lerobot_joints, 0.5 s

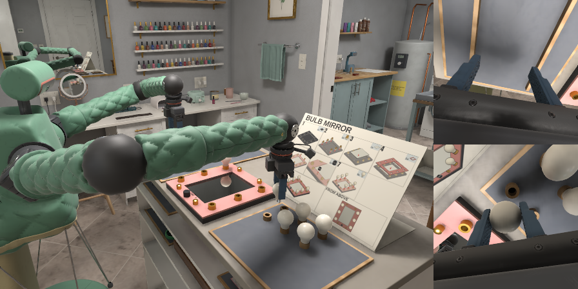R joints -48 121 47 90 110 -85 39, 798 -541 75, 0 0 -100, -28 -96 0, 43. L joints 103 32 -80 116 -73 100 -83, 610 7 132, 0 0 -100, 18 -98 0, 78. Torso joints 489. Base. Camera 308 -1269 552, 34 87 -35, 93 -37 -2
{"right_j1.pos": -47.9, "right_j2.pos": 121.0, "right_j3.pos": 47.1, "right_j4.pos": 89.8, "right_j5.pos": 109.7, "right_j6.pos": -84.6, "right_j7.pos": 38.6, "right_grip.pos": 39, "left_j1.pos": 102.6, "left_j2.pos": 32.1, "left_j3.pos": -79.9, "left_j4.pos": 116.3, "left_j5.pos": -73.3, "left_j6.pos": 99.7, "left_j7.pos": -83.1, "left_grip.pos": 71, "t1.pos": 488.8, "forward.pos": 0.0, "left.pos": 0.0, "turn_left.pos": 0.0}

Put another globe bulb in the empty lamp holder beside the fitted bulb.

{"right_j1.pos": -48.8, "right_j2.pos": 120.2, "right_j3.pos": 53.0, "right_j4.pos": 100.3, "right_j5.pos": 108.5, "right_j6.pos": -86.3, "right_j7.pos": -2.2, "right_grip.pos": 35, "left_j1.pos": 102.6, "left_j2.pos": 32.0, "left_j3.pos": -79.9, "left_j4.pos": 116.3, "left_j5.pos": -73.3, "left_j6.pos": 99.7, "left_j7.pos": -83.1, "left_grip.pos": 71, "t1.pos": 488.5, "forward.pos": 0.0, "left.pos": 0.0, "turn_left.pos": 0.0}
